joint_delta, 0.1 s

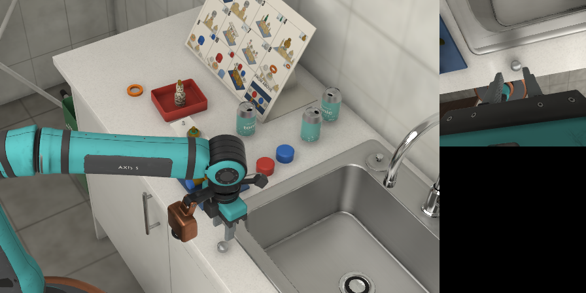R joints 6 -14 111 1 83 151, 514 -45 70, 0 1 -100, 40 -92 -1, 38. Camera 318 -1035 1335, 13 70 -71, 99 -17 2

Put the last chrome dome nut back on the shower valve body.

R506502522494480500500
